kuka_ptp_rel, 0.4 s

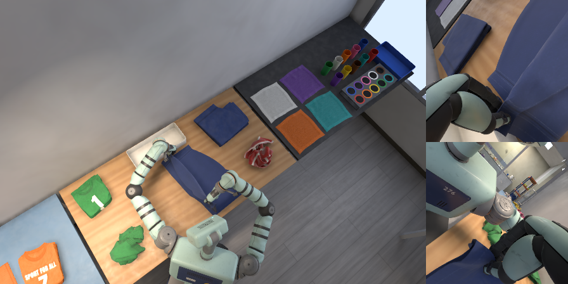R joints 112 31 -45 88 -76 107 96, 387 71 1022, -21 16 -96, -78 56 27, 0, tips 9 25 104, 17 36 103, 3 39 106. L joints 91 82 -50 76 130 -102 14, 625 391 897, -21 16 -96, -79 56 27, 1, tips 14 -33 104, 17 -48 105, 4 -46 105. Torso joints 84. Base. Camera 39 33 2662, 39 7 -92, 29 -95 5

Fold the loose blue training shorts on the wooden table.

R: PTP_REL {A1 2.84, A2 -1.02, A3 0.05, A4 -1.38, A5 -0.01, A6 0.39, A7 1.12}
L: PTP_REL {A1 -0.45, A2 2.29, A3 1.01, A4 1.66, A5 1.28, A6 0.13, A7 -0.64}
L: GRIP(0.0)
